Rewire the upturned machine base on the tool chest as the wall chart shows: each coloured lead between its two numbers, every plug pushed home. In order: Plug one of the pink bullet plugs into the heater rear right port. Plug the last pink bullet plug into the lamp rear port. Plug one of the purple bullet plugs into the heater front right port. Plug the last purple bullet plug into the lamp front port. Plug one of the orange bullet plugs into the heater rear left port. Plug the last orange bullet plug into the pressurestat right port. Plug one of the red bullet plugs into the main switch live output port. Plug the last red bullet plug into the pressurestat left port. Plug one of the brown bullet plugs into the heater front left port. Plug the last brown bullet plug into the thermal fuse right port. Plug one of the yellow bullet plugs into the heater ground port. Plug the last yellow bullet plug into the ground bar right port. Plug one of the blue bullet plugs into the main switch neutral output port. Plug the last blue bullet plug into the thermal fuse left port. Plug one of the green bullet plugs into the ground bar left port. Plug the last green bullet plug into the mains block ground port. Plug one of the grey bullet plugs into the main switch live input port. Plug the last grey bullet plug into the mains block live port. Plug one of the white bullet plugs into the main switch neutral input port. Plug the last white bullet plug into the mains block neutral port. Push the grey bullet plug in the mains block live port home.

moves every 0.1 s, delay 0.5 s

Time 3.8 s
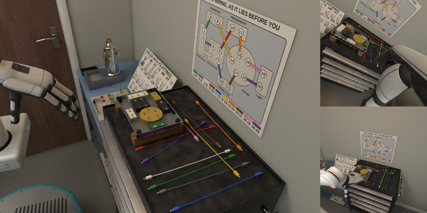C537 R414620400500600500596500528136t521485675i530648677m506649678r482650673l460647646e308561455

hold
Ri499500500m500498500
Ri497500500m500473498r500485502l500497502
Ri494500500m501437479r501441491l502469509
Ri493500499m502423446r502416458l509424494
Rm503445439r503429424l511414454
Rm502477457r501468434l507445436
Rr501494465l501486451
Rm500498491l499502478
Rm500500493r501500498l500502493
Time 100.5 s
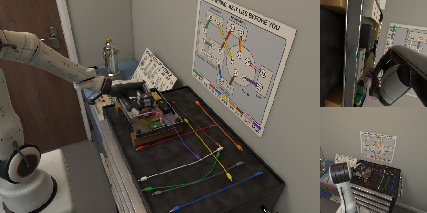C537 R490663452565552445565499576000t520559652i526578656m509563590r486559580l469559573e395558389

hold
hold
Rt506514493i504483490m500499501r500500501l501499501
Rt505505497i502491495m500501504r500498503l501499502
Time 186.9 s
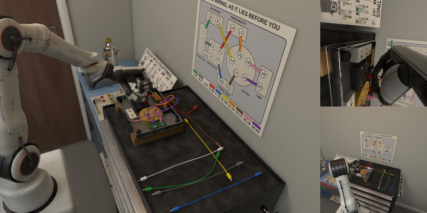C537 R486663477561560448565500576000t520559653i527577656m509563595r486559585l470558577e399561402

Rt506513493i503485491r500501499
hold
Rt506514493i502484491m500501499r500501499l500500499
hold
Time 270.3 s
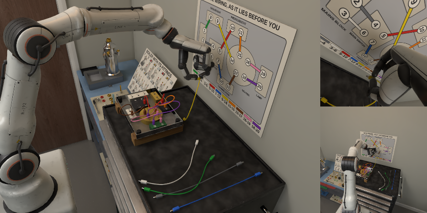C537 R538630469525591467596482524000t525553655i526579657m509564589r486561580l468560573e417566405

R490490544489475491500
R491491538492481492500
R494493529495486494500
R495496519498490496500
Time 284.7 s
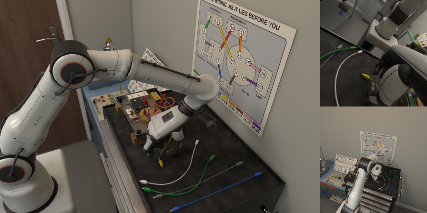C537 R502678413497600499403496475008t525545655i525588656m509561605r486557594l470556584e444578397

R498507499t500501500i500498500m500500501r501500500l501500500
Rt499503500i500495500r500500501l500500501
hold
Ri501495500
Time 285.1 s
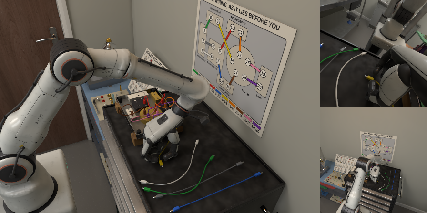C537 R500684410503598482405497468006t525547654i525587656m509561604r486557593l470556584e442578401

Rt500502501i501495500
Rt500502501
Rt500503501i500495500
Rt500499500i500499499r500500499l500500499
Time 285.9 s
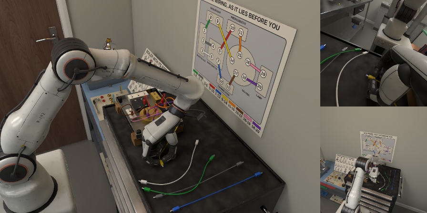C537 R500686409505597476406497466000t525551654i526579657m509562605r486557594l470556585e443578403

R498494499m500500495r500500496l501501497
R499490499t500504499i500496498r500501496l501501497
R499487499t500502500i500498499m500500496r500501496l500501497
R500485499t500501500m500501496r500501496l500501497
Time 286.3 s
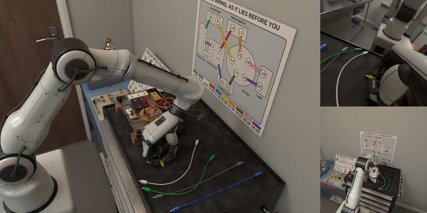C537 R500686410505597476406497466000t525551653i526578656m509562603r486557591l470556582e443578403

R500484499m500502498r500502498
R499490499t501502499
Rt501503499
Rm500500499r499501499
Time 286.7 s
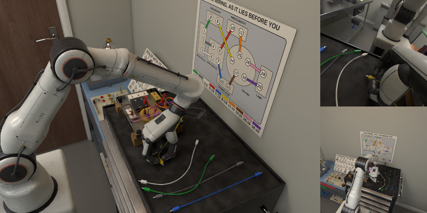C537 R500683409505597476406496466000t524551654i526578656m509561596r486557586l470558577e442578403

Rt500502499m500500501r499500500
R499497499500500499500i500498499l500499501
R499482499501500496500m500500502r500500501
R499464499503500493500r500500502l501499502
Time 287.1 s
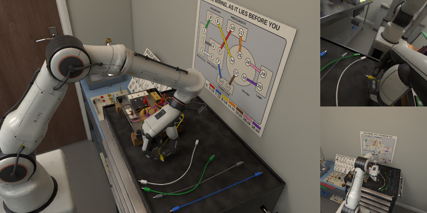C537 R500678409505597477406497466000t524551654i526578656m509563593r486559583l470558575e440576402

R498450499505500490500m500500502
R498445499505500488500t501503499m500500501
R498443499505501487500i501497499m500500499r500500499l500500499
R499443499506499487500t501504499m500500498r500501498l500501498
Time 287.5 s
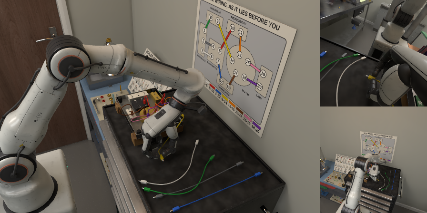C537 R500677409506597476406497466000t524551654i526578656m509563594r485559583l469558576e440576402

R499443498507493487500i501496499m500501497r500501497
R498442498507485486500m500501497r500501497l501501498
R498444501505474486500t500503499m500500499r500500499
R500450504503466487500
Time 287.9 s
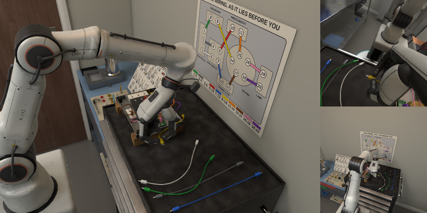C537 R501658410520596483407513466000t524551654i526579656m509562595r486559585l470557577e426567396

R504458511500462488500t500504498i500496498r500500499
R508467519496460490500t501505498m500501498r500501498l500500499
R511480526493461493500
R514487531491460495500m500501498l500501499
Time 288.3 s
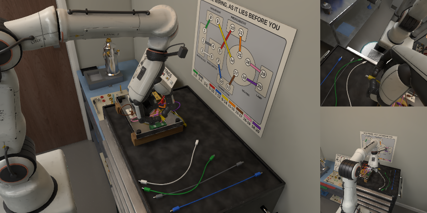C537 R501630410543590500420539454000t525551654i527578657m509563592r486560582l469558575e407560387

R514494532489461496500m500500499r499501499l500501499
R514498532488461496500
R514500531487462497500
R514500531486463497500
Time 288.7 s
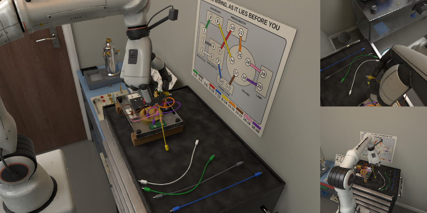C537 R504612418549583527466547419000t524552654i526578657m509563591r486560581l469559574e391558380

R513500530485464496500
R513500532483462495500
R513500532483463494500
R513500532482464494500
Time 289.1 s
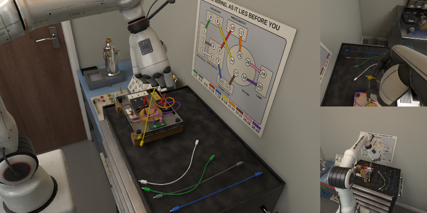C537 R509610433532587537522531408000t524552654i526578657m509564590r485561580l469560573e392558380

R511500532482465494500
R510499533481465493500
R510500533480466492500
R509500533480467491500
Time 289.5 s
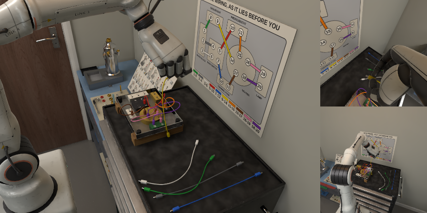C537 R514610446518595527571507430000t524552654i526578657m509564590r485561580l469560573e395558383

R508500535479467491500
R507500536478467490500
R507501538478467489500
R507500539478468488500
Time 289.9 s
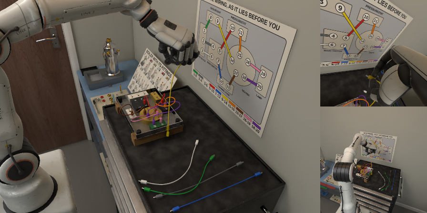C537 R519610459516598506596485478000t524552654i526578657m509564590r485561580l469560573e399559387

R507501541478469487500
R507502540479471487500
R504501524488482492500
R501500507498494497500
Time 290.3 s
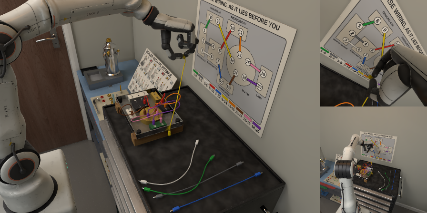C537 R523610472529595486593475527000t525552654i526578657m509564590r485561580l469560573e403560392

hold
hold
Rt500503499i501497499m500500501r500500501l501499501
Rt500502499m500499504r500499503l501498503
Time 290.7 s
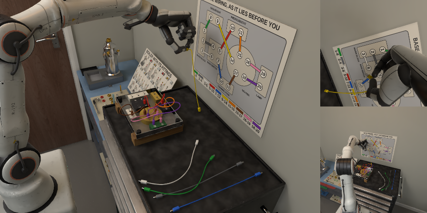C537 R527609489555579474565479574000t525552654i526578657m509564590r485561580l469560573e407561399

R500500498m500499505r500498504l501498504
R500500497i500498499m500499504
hold
Rt500503499m500500502r500500502l501500501
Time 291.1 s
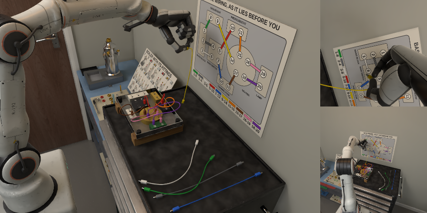C537 R528609492559577475560479577000t525552654i526578657m509564590r485561580l469560573e407561399

hold
hold
hold
hold
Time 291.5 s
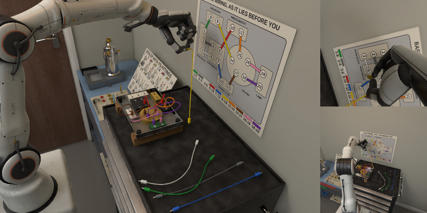C537 R528609491559577475560479577000t525552654i526577657m509562595r486559584l469557576e407561399

hold
R503501521490487493500
R506504542480476487500
R507511546479477487500
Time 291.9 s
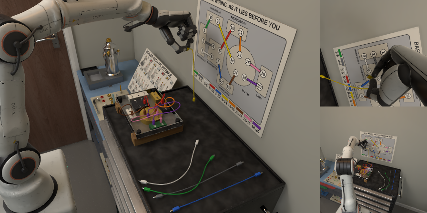C537 R528609491559577475560479577000t524552655i526578657m510562596r486559586l469557577e407561399

R506516537484482490500i500497498r500500499
R503519520491489495500t500504498m500500499r500500498l501500499
R500519506496496499500i501496498m500500497r500501497l500501498
R495515494499501501500t501505498m500501496r500501497l500501497
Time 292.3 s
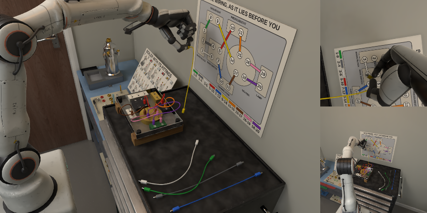C537 R529609497567570476548484586000t524552655i526578657m510562596r486559586l469557577e408562400

R488511487501504501500t501503498i501497499
R481511479501507500500m499500500r500499500l501500500
R476514474500512500500m499499502l501499501
R474516470500517500500t500504498m500499501r500500501
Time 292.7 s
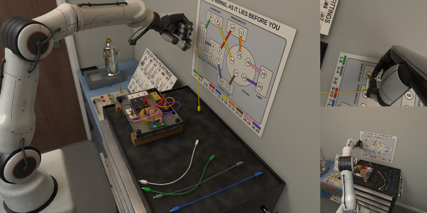C537 R532615511579557477528499596000t524552655i526578657m510562596r486559585l470557577e413566410

R471517467500520500500i500496498r500501500
R469513465499523500500t500505498m500501498r500501498l500501499
R468510464498525501500t501505498m500501497l500501498
R468504464499525501500m500501497r499501497l500501498
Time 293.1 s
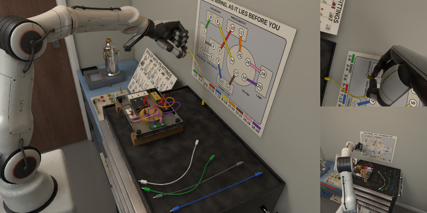C537 R526623504577558471535500593000t525552654i527578657m509563593r486559583l469558575e410565407

R468500463499524501500l500501498
R467502463498523501500m500501498
R470511466498521501500
R476526473498517501500
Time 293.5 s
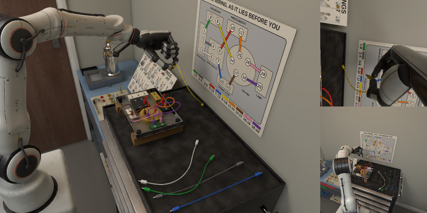C537 R513630489565558451562498579000t524552654i526578657m509563592r486560582l469558575e405563405

R483539481498512501500
R489545488498507501500
R493544492
R495538493499502501500
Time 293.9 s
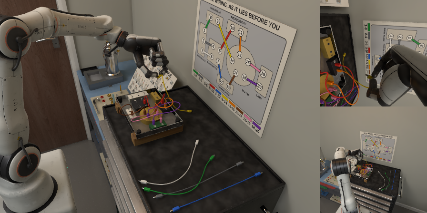C537 R498632473545559433584498555000t524552654i526578657m509564589r485560580l469559573e402562404

R497529494
R498516497
R499504498
Rt501504498r500501499
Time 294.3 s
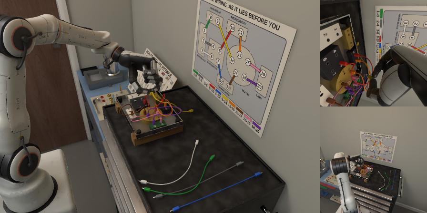C537 R491648465535558426591499542000t524552654i526578657m509564589r485560580l469559573e403563408

Rt501503499i501498499m500499502r500500501l501499501
Rm500499504r500499503l501499503
Ri500498499m500498505r500498504l501499504
R500498499m500499505r500499504l501499503
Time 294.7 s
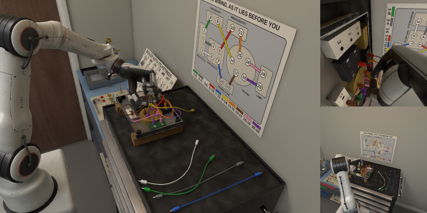C537 R490659464534557425591500541000t524552654i526578657m509564589r485560580l469559573e405565413

R500498500
hold
hold
hold
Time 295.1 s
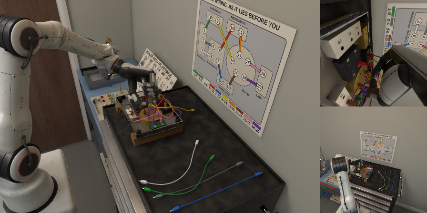C537 R490659464533558425591500541000t525552654i527578657m509563592r486560582l469558574e405565412

hold
hold
hold
hold
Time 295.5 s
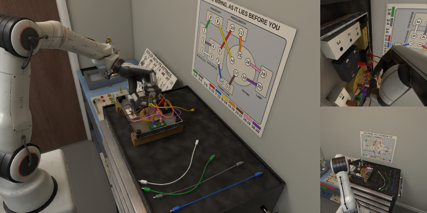C537 R490659464533558425591500541000t525552655i526578657m509562595r486559585l469557577e405565413

hold
hold
hold
hold
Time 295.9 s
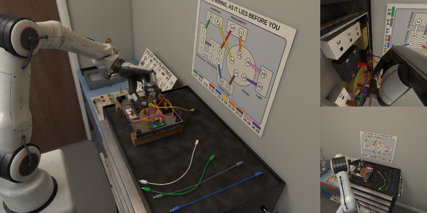C537 R490659464533558425591500541000t525552655i526578657m509562595r486559585l469557577e405565413

hold
hold
hold
hold
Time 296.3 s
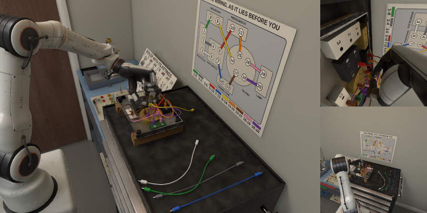C537 R490659464533558425591500541000t525552655i526578657m509562595r486559585l469557577e405565413

hold
hold
hold
hold
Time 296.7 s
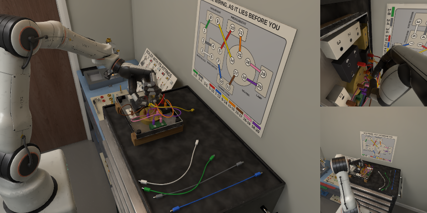C537 R490659464533558425591500541000t525552655i526578657m509562595r486559585l469557577e405565413

hold
hold
hold
hold
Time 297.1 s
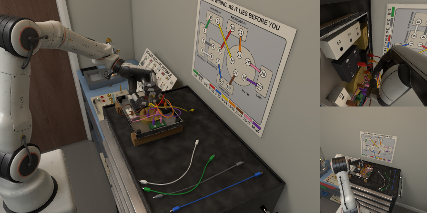C537 R490659464533558425591500541000t525552655i526578657m509562595r486559585l469557577e405565413

hold
hold
hold
R500505496496500498500
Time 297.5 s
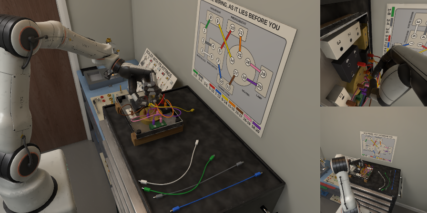C537 R490659464533558425591500541000t525552655i526578657m509562595r486559585l469557577e405565413

R500510494493500497500t501505498i501496498
R500511496495500498500t501506497i501495497m500501497r500501498l501501498
R500507498t501507497i501494497m500501496r500501496l500501497
R499503499t501505497i501495498m500500496
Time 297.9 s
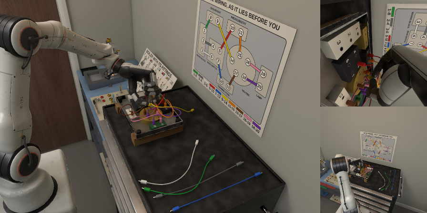C537 R490659464533558425591500541000t525552655i526578657m509562595r486559585l469557577e405565413

R498503499500500500500t501506497i501495498m500501497r500501497l500501498
R498502499t500508496i501494497
R499501500t501509496i501493497m500501498r500501498
R499500501t501510495i501492496l501500499
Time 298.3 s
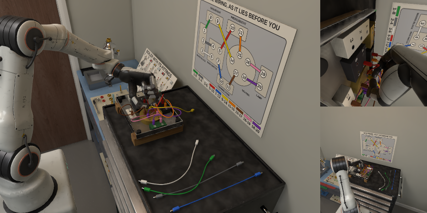C537 R490662463535552422591500541000t525552655i526578657m509563594r486560584l469558576e406567416

R498499502t502511495i502491495
R497499503i502490494
R497500504
R497501503
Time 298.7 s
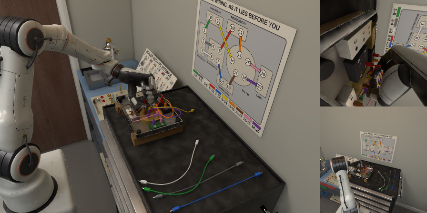C537 R490663463536551422591500541000t524552655i526578657m509564590r486561580l469559573e406567417

R497501503
R497501503
R497502503
hold
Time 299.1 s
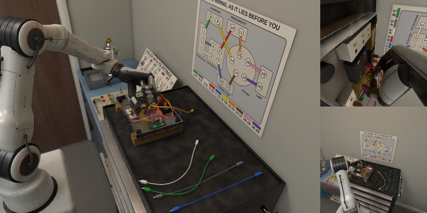C537 R489662465535552422591500541000t524553654i526578658m509564589r486561580l469559572e406568418

R499502499
hold
hold
hold
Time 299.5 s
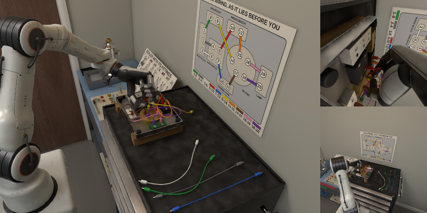C537 R488663467535552422591500541000t524553655i526578657m509564589r486561580l469559572e406568419

hold
hold
hold
hold
hold
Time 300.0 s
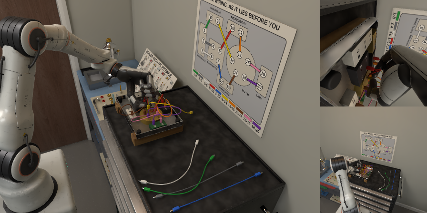C537 R488663467535552422591500541000t524553655i526578657m509564589r486561580l469559572e406569420

hold
hold
hold
R500501498
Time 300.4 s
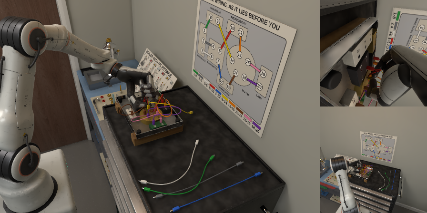C537 R488663467535552422591500541000t524553655i526578657m509564589r486561580l469559572e406569420

R500502498
R499503499
R499503499t501508496i501492496
Rt500503499i500497499
Rt500499500i500501500
hold
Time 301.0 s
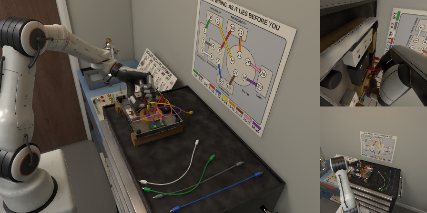C537 R488663467535552422591500541000t524553655i526578657m509564589r486561580l469559572e406569420

Rt500497500i500502500
Rt500497500i499503500
Rt500496500i499504500
Rt500499500i499505499m500498507r500500504l501498505
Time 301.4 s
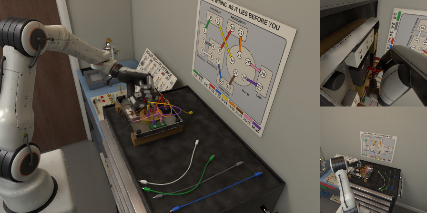C537 R488664467535552422591500541000t524553655i526578657m509564589r486561580l469559572e406569420

Rm500499508r500498506l500498505
Rm500499508r500497510l501497508
Rm499501506
Ri500499500m499501505r499501505l500500504
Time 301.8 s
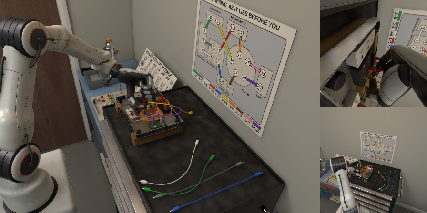C537 R488665467535552422591500541001t524550655i526580657m509564589r486561580l469559572e406569420

Rm500500503r500500503l500500503
Rm500500503r500500503
Rm500500503l501500502
Rm500500503r500499502l501500502
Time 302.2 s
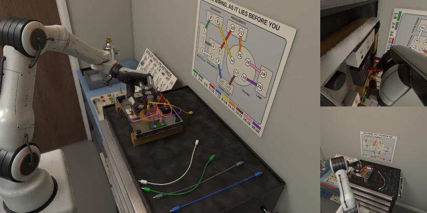C537 R488665467535552422591500541003t524549655i525585657m509563597r486559586l469557578e406569420

hold
R500498498m500499502
R502493493
R504489489
R503491491
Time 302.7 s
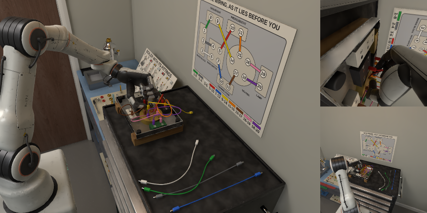C537 R488665467535552422591500541003t524549655i525585657m509562603r486558593l470556584e406569420

hold
hold
Rt500503500i500497500
Rt500505500i500495500
Ri501495500
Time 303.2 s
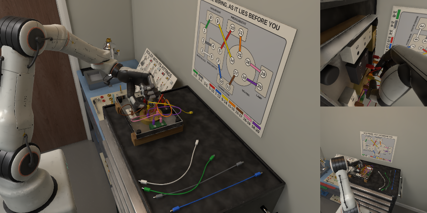C537 R488662465535552422591500541003t524549655i525585657m509561605r486557594l470556585e406568418

Rt500504500i501495500
Rt500498500i500498500
Rt501504497i501494496m500501499r500500498l500500498
Rt502511494i502488493m500500496r500500496l500500496
